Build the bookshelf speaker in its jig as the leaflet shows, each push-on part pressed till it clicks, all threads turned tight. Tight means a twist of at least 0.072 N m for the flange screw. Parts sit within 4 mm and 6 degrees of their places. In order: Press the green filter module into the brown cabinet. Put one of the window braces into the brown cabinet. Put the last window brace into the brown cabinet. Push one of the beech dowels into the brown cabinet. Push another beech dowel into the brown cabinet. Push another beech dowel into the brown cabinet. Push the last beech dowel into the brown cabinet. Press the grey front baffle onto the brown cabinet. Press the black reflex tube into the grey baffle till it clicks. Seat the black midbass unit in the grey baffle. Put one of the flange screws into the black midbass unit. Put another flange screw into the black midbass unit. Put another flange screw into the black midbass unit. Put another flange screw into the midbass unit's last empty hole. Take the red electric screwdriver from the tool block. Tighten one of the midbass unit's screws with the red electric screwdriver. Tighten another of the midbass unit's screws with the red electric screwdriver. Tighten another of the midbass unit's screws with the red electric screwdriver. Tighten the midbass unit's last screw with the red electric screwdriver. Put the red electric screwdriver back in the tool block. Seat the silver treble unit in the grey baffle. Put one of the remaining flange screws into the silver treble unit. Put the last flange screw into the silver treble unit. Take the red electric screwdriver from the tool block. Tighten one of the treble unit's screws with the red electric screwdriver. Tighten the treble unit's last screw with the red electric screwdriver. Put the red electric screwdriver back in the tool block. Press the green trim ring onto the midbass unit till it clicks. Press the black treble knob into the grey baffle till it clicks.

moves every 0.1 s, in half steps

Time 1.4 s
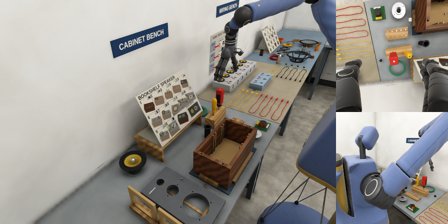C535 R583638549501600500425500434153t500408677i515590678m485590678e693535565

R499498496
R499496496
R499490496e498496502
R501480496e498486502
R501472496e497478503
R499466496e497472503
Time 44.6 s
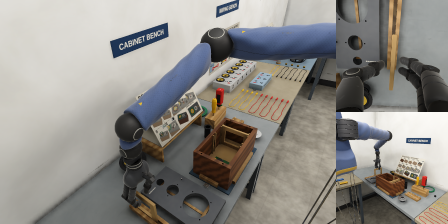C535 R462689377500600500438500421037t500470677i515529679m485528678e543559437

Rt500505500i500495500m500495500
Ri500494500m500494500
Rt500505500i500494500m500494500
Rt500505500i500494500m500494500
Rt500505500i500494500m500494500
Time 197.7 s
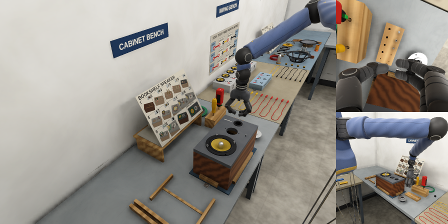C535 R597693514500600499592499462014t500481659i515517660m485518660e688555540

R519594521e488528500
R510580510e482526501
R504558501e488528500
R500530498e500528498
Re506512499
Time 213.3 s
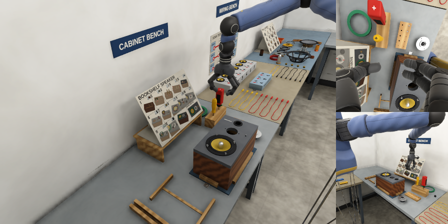C535 R570650516500600499585500447052t500462661i515536663m485536663e672534539

R518482609502506498500e534502502
R518488609502506498500e528498501
R516494608e520504501
R516508598504504501500e510514502
R513526577504504501500e500516502
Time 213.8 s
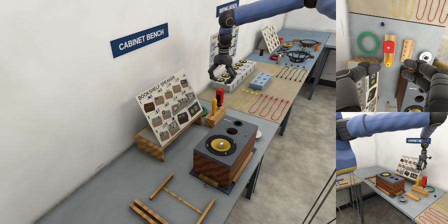C535 R574649545500600499582499443052t500462661i515536663m485536663e679535539

R510540550504504501500e496516501
R504548523
R501538504
R500516498502500500500
R501500496
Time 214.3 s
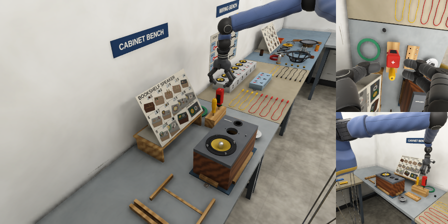C535 R575659553500600500581500442052t500462661i515536663m485536663e678539539

hold
hold
hold
hold
R499496496
hold
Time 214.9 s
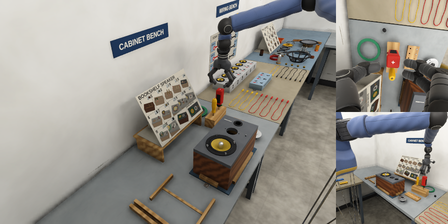C535 R575659553500600500581500442052t500462661i515536663m485536663e678539539

hold
hold
R503524494
R505554493
R507576493
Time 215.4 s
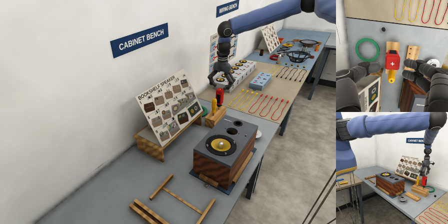C535 R576665552500600500581500442052t500462661i515536663m485536663e677541540

R503582496e479532503
R503574496e480526501
R501556496e484524501
R501528496e492518501
Re496502501
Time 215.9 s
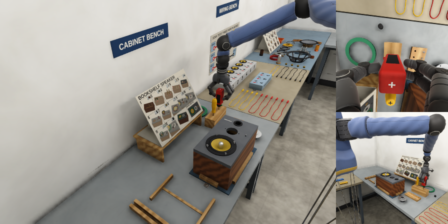C535 R576682552500600500581500442052t500462661i515537663m485536663e673546540

R503498496
Rt500505497i500496497m500496497
Rt500506497i500495497m500495497
Ri500495498m500495498
Rt500501499i500495499m500496499
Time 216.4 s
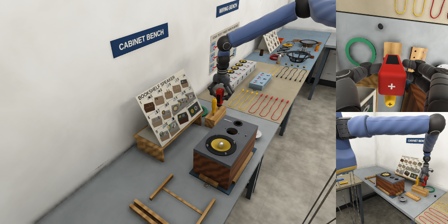C535 R576682552500600500581500442043t500467659i515533660m485533660e673546540

Ri500495500m500495500
Rt500505500i500495500m500495500
Rt500502500i500501500m500500499
Rt500509497i500495498m500495498
Rt500515493i500488495m500489495
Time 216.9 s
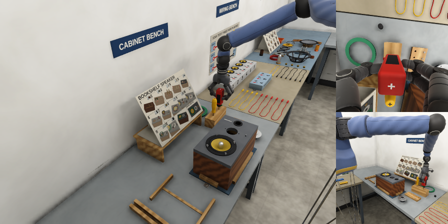C535 R576683552500600500581500442038t500470658i515529660m485529660e673546540

Rt500520491i500483493m500483493
Rm500484493
Rt500519491i500483493m500483493
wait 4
R500492498
hold
hold
hold
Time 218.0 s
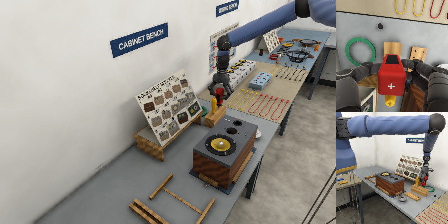C535 R576682552500600500581500442036t500471658i515529660m485529660e673546540

R503466496
R503436496
R501414496
R501404494
R499396484e511470498
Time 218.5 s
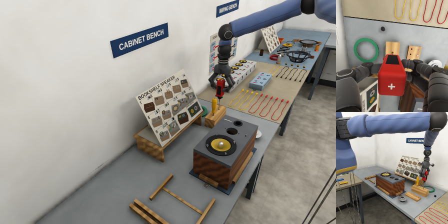C535 R576664552499600500581501442036t500471658i515529660m485529660e678542540

R499398467e507468497
R498408443e507470497
R495420420e505474497
R494434404e494478497
R494446393e488480498
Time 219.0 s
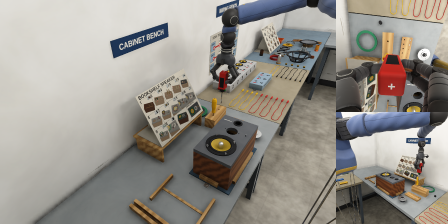C535 R575644534499600501581501442036t500471658i515529660m485529660e681534539

R495456389e478466496
R495466386e474464496
R493468385e468470495
R495472386e468480497
R496472384e462478496
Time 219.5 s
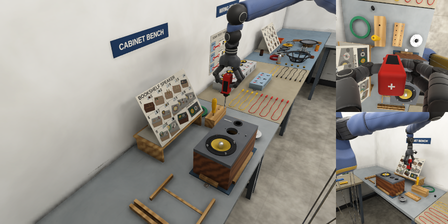C535 R574636505499600501581501442036t500471658i515529660m485529660e674526538

R496472382498500500500e453456488
R496472384e450452485
R496472384e446460485
R496472384e442472486
R494472383e436474483
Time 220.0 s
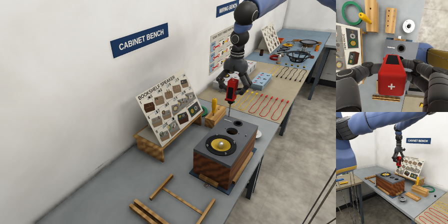C535 R572630475499600502581502442036t500471658i515529660m485529660e659515534

R494472383e432472480
R496474384e427472475
R496480384e422474472
R495490386e416478467
R497508400e422492470
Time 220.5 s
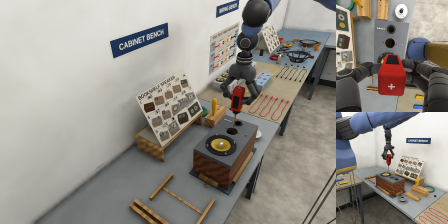C535 R571626446499600502581502442036t500471658i515529660m485529660e636506526

R497524420e431510476
R500538451e455526490
R500542476e474534500
R501526492e493528505
R503508494e505514507
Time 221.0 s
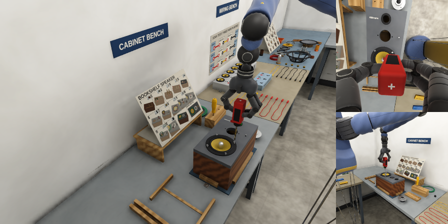C535 R570635438500600501581501442036t500471658i515529660m485529660e622510522

hold
hold
hold
hold
hold
